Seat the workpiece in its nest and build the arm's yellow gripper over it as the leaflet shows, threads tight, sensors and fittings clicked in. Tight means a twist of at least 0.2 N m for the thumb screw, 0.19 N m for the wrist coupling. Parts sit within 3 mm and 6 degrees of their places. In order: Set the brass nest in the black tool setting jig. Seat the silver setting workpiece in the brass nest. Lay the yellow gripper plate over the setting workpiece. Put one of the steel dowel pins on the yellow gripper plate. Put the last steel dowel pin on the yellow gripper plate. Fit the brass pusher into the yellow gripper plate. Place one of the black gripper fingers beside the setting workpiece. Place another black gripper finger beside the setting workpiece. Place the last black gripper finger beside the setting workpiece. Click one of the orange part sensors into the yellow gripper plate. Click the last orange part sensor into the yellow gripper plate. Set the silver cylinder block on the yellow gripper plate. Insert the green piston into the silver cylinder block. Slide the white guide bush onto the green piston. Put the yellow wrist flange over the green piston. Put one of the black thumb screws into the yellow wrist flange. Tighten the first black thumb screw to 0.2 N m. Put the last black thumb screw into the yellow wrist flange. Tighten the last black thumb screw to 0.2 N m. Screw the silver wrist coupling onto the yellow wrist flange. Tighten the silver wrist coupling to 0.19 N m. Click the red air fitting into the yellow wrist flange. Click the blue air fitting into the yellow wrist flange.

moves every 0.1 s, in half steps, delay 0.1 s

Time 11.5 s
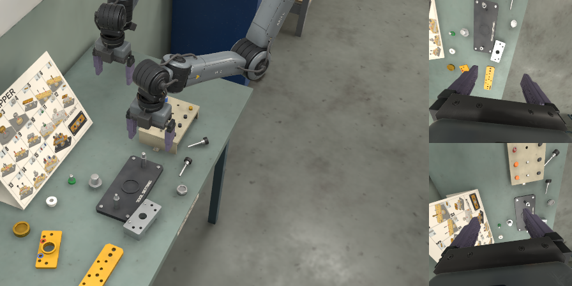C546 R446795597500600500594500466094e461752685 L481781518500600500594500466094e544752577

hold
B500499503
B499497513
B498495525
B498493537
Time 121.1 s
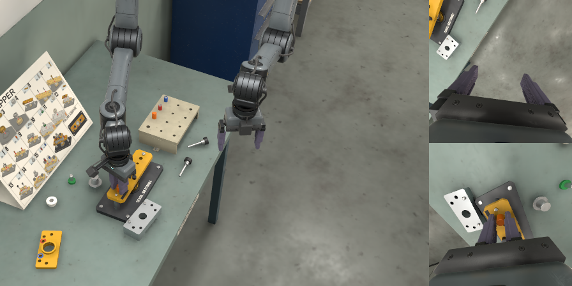C546 R457847529500600500418500557021e452774618 L541796534500600500599500517094e567767617

R500490500
R500470500
R503456515500498500500
R511452548500496500500
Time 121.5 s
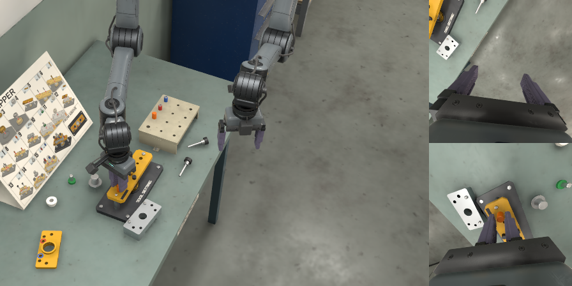C546 R457842530500600500418500557021e453774618 L541796534500600500599500517094e567767617

R519460580500492500507
R521474594502492501500
R520482599502492501500
R522488600501492498500
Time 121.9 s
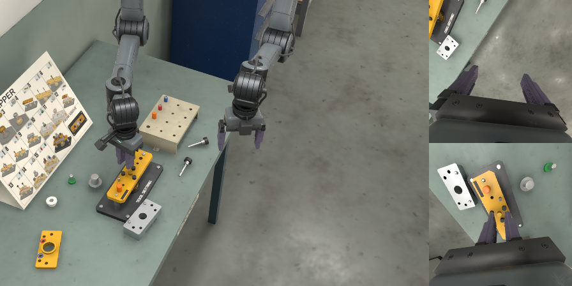C546 R461834550499600500415500552028e456776640 L541796534500600500599500517094e567767617

R522494603501490498500
R524496601500490500500
R522496600500492500500
R522500600501492498500
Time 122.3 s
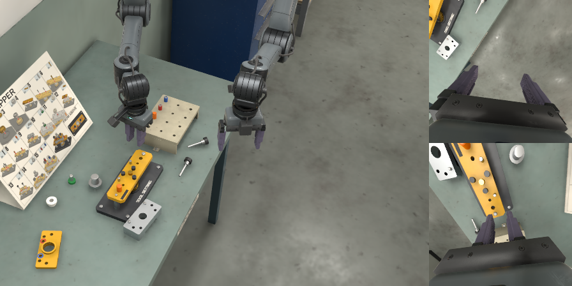C546 R466832573500600499411500546028e454771661 L541796534500600500599500517094e567767617

R522502600503492500500
R522504600502492501500
R520508599500492500500
R522510597501492498500
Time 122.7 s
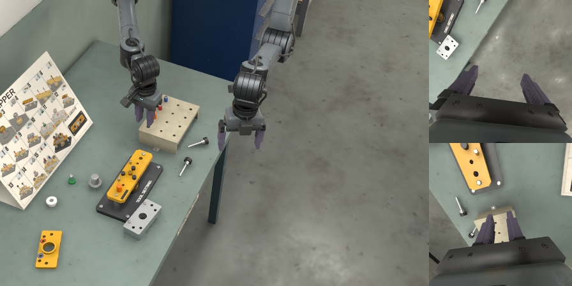C546 R471833595499600500408499540028e438763677 L541796534500600500599500517094e567767617

R522514590501492498500
R519518577498492499500e381460478
R512520560500494500500e408472465
R508524542501496498500e447486467
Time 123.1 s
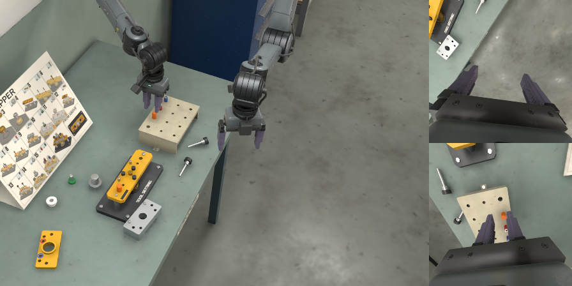C546 R474837613499600500406499535028e413754673 L541796534500600500599500517094e567767617

R507520520e476496479
Re494500495
R500502503
L500500500
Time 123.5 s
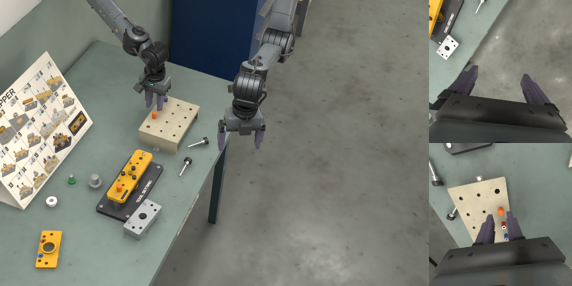C546 R475839615500600500406500534028e410754670 L541796534500600500599500517094e567767617

hold
R500508500
R500526500
R500538500
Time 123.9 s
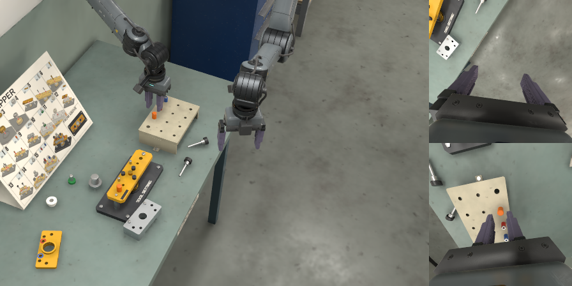C546 R475842616500600500406500534028e410754669 L541796534500600500599500517094e567767617

R500542500
R500538500
R500528500e508508493
R500516500e507504500
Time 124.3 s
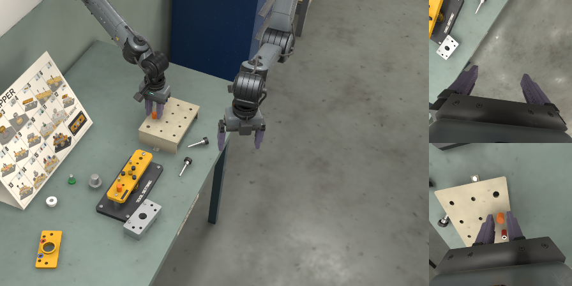C546 R475850615500600500406500534028e411756665 L541796534500600500599500517094e567767617

hold
hold
R500500500500500500472
hold
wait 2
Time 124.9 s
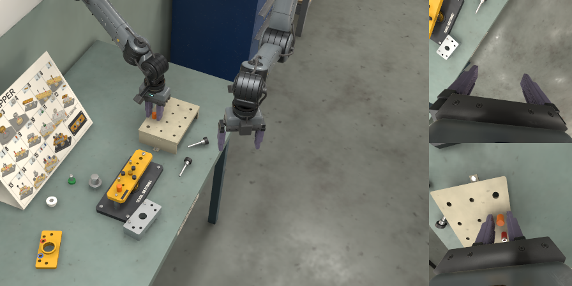C546 R475851616500600500406500534028e411757666 L541796534500600500599500517094e567767617

hold
hold
hold
hold
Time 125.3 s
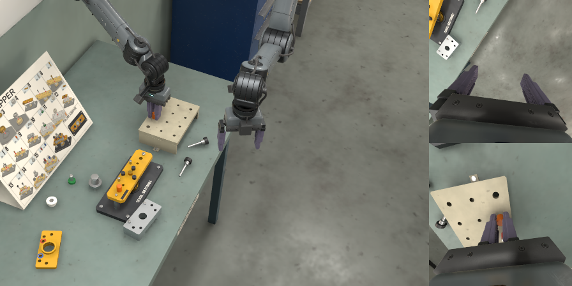C546 R475851616500600500406500534014e411757666 L541796534500600500599500517094e567767617

R500480500
R501460498
R500452497
R498450489
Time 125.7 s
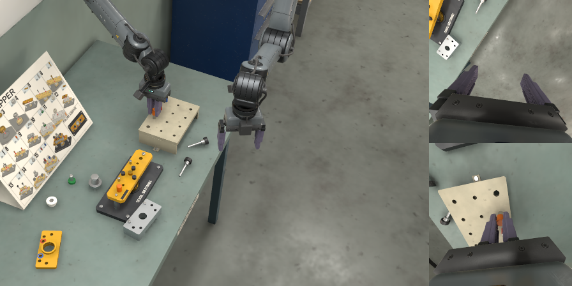C546 R475844615500600500406500534014e410755668 L541796534500600500599500517094e567767617

R499450459500502500500
R493454430500504500500
R491464413500504500500
R487476405499504502500
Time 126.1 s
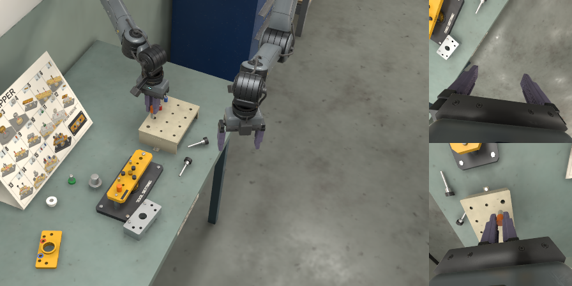C546 R474834602501600500407501536014e432760678 L541796535500600500599500517094e567767617

R486484396499506502500
R486490396e580544438
R488496398500504500500
R488504400499506502500
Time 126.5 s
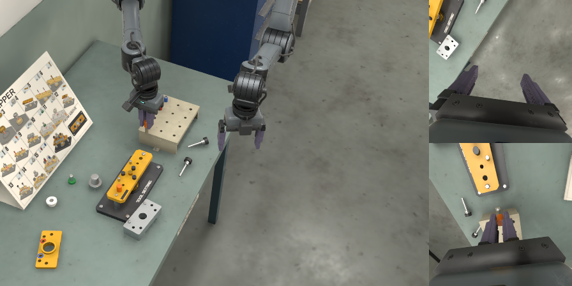C546 R471832579501600501408500540014e452770666 L541796534500600500599500517094e567767617

R489512412
R491520430499502502500
R495526461500502500500
R498526486
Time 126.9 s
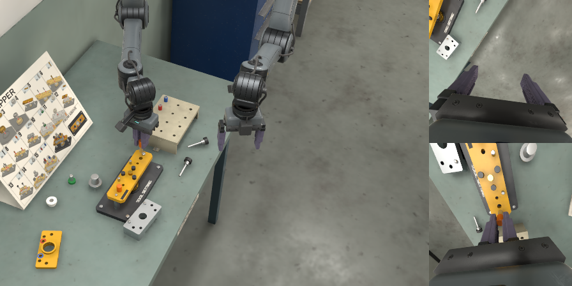C546 R469836564500600500409500542014e454774652 L541796534500600500599500517094e567767617

R500518497
hold
hold
hold
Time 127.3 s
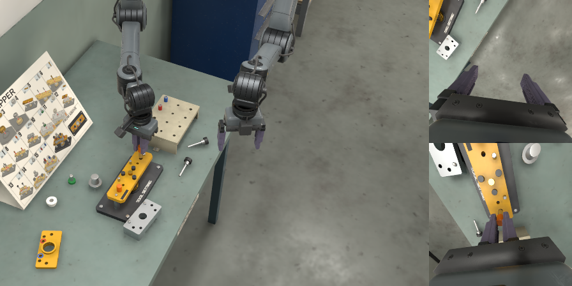C546 R469838564500600500409500542014e453774651 L541796534500600500599500517094e567767617

hold
R500502500
R502504501
R502506501
R500510500
R500512500
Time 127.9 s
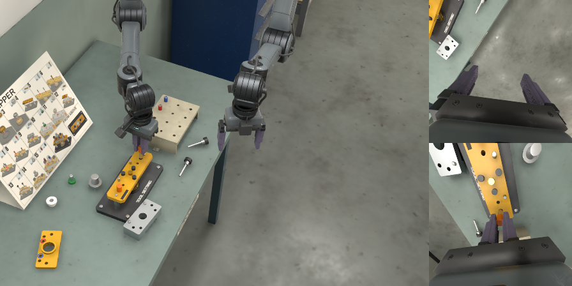C546 R469839564500600500409500542014e452774651 L541796534500600500599500517094e567767617

R500510500
R500510500
R500512500
R500512500
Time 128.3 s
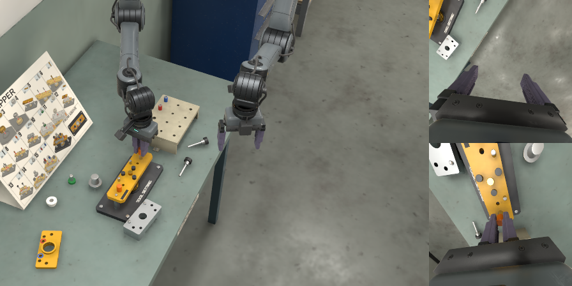C546 R469842564500600500409500542014e451774650 L541796534500600500599500517094e567767617

R500510500
R500510500
R500512500
R500512500
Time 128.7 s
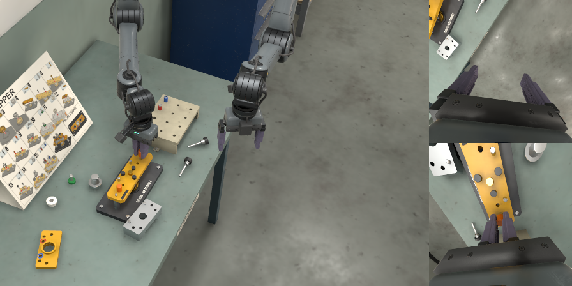C546 R469845564500600500409500542014e450774649 L541796534500600500599500517094e567767617

R500510500
R500510500
R500510500
R500506500
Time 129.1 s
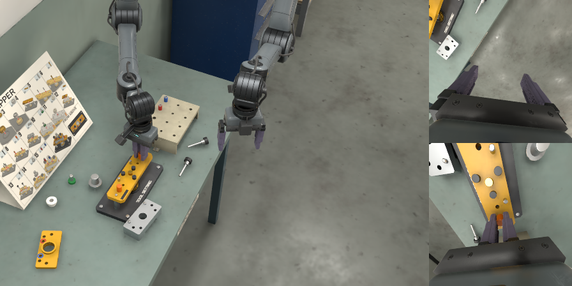C546 R469847564500600500409500542014e449774649 L541796534500600500599500517094e567767617

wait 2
R500500500
R500496500
R500494500
hold
R501500498
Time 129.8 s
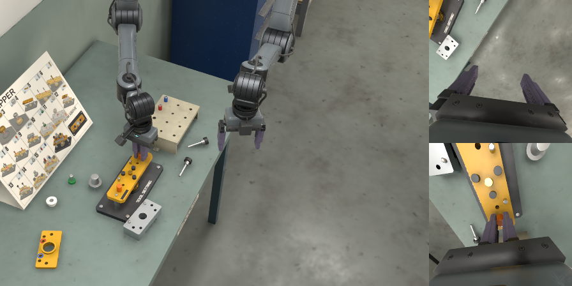C546 R469847564500600501409500542014e450774649 L541796534500600500599500517094e567767617

R500504500
R500502500
hold
hold
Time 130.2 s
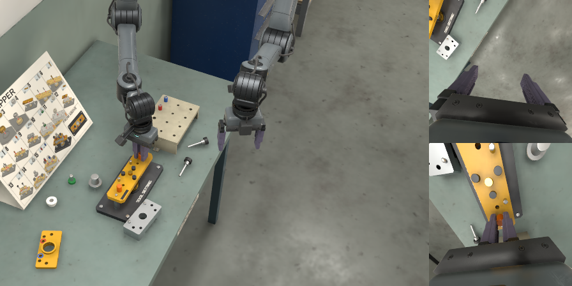C546 R469847564500600500409500542014e449774649 L541796534500600500599500517094e567767617

R500502500500500500515
R500502500500500500507
hold
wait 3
R498488499
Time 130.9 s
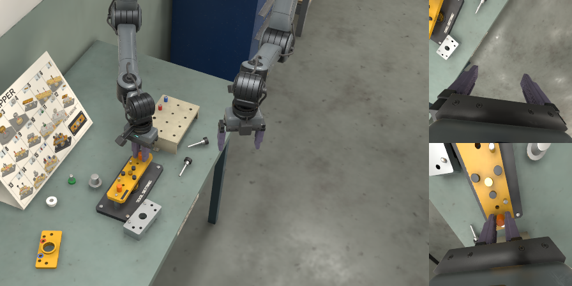C546 R469847564500600500409500542021e449774649 L541796534500600500599500517094e567767617

R498468499
R503458482500502500500
R507460448
R511472416500502500540
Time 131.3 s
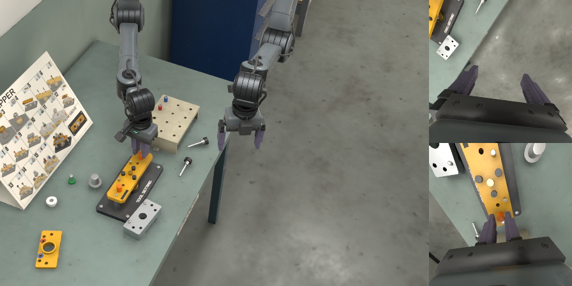C546 R470841561500600500410500543021e453775645 L541796535500600500599500517094e567767617

R513486404500502500540
R511498403500504500540
R512506401500504500540
R514514402500502500540
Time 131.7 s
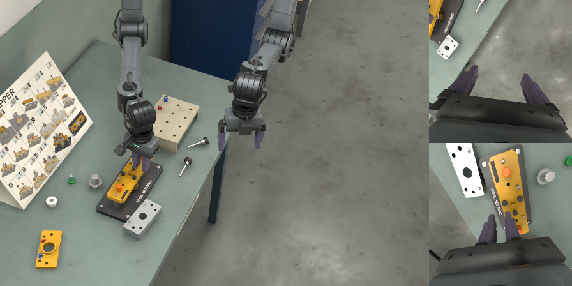C546 R472838540500600501411500545034e456775624 L541796534500600500599500517094e567767617

R513520404499502502535
R510526417
R506532432498502499500e505476428
R505534454498502499500e507480448
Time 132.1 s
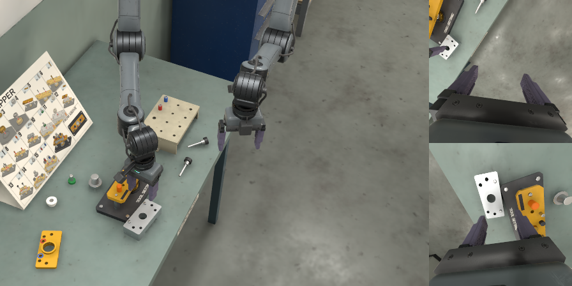C546 R475843520500600501411499546074e456770603 L541796534500600500599500517094e567767617

R505532474e503486467
R503524490
hold
hold
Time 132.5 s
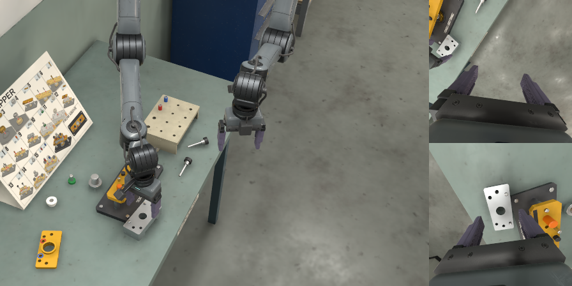C546 R476849515500600500412500547076e457768598 L541796534500600500599500517094e567767617

hold
R500518500
R500534500
R500536500
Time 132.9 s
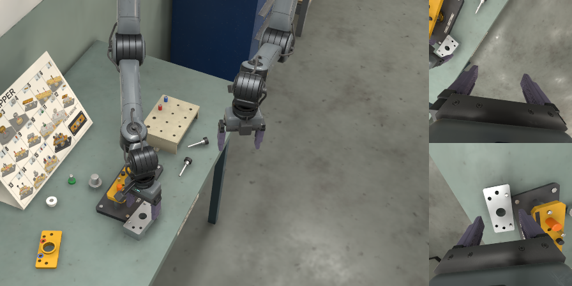C546 R476853515500600500412500547076e457767597 L541796534500600500599500517094e567767617

R500530500
R500522500
R500516500
R502514501
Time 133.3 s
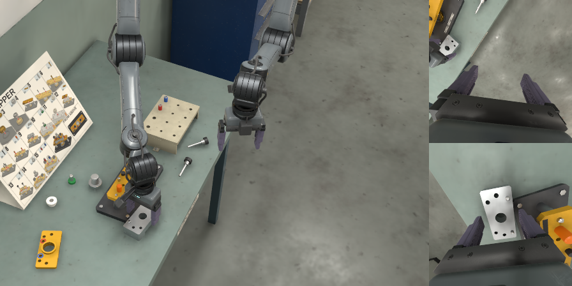C546 R476859515500600500412500547076e457766594 L541796534500600500599500517094e567767617

R500512500
R500510500
R500510500
hold
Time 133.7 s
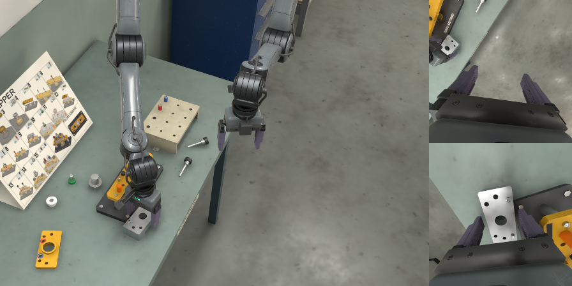C546 R476861515500600500412500547076e457765593 L541796534500600500599500517094e567767617

hold
R500500500500500500460
R500500500500500500460
R500500500500500500460
R500500500500500500460
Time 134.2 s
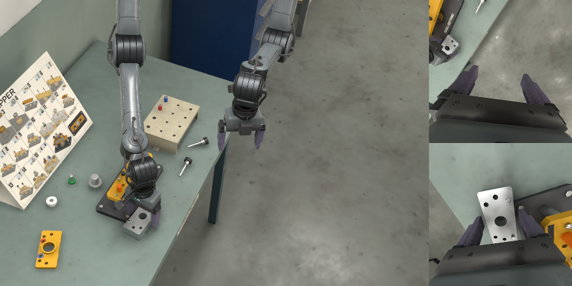C546 R476861515500600500412500547066e457765593 L541796534500600500599500517094e567767617

R500500500500500500460
R500500500500500500490
R500500500500500500490
R500500500500500500490
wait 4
R500476500
R502450501500504500500
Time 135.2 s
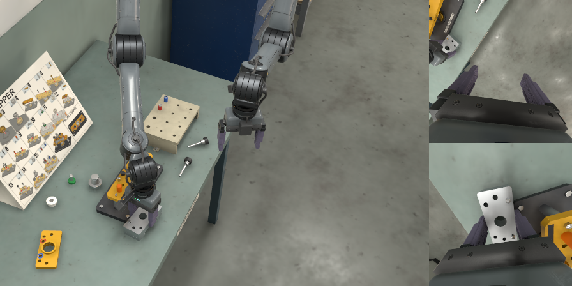C546 R476861515500600500412500547058e457766594 L541796534500600500599500517094e567767617

R498422503500522500500
R494404511500540500500
R491410518500558500500
R490428523500570500500
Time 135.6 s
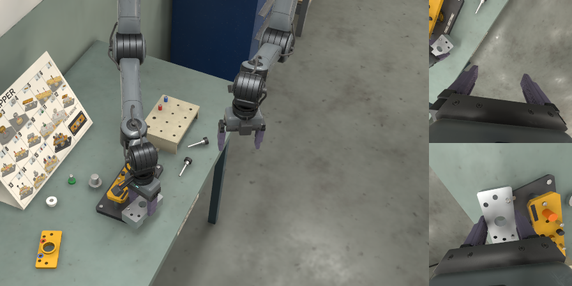C546 R475843517500600500424500565058e458771605 L541796534500600500599500517094e567767617

R491446526500576500500
R488456526500576500500
R488464526501576498500
R489470527501576498500
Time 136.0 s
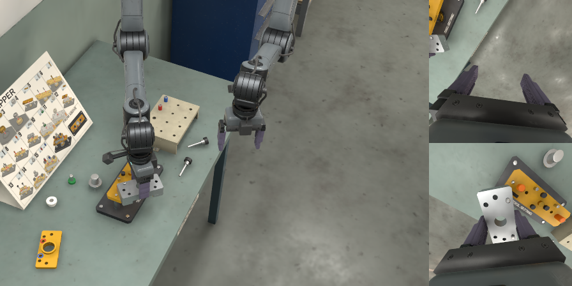C546 R473832523500600500472500596058e458773613 L541796535500600500599500517094e567767617

R489478527502574501500
R489482527502574501500
R488484529500574500500
R488488529500574500500
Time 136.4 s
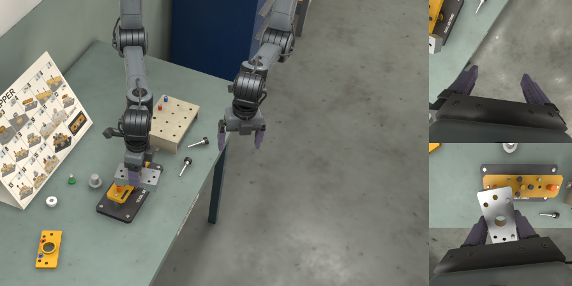C546 R470828529500600500530500595058e456775619 L541796534500600500599500517094e567767617

R488492529500574500500e478502513
R489494527500574500500
R488496526500574500500
R488500529502574501500
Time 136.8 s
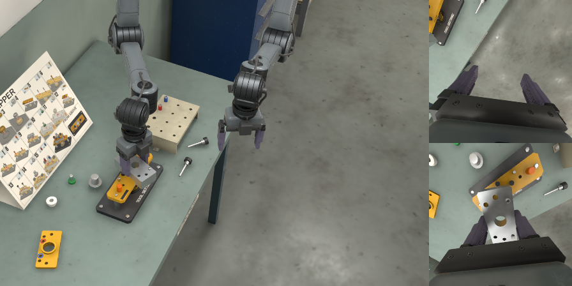C546 R468827536500600499578500563058e451775623 L541796534500600500599500517094e567767617

R488504529502574501500
R488506526500574500500
R489508524500572500500
R490512523500568500500
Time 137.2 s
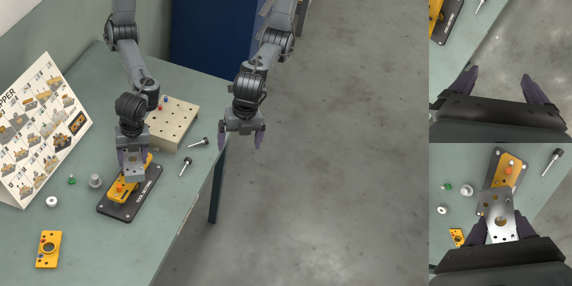C546 R465828542500600500600500509058e448775626 L541796535500600500599500517094e567767617

R493516520500560500500
R496518515501548498500
R496524509500528500500
R496526505500510500500
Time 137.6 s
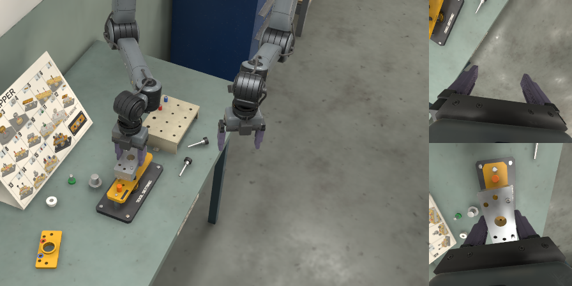C546 R464832546500600500595500468058e450776628 L541796535500600500599500517094e567767617

R500516503
hold
hold
hold
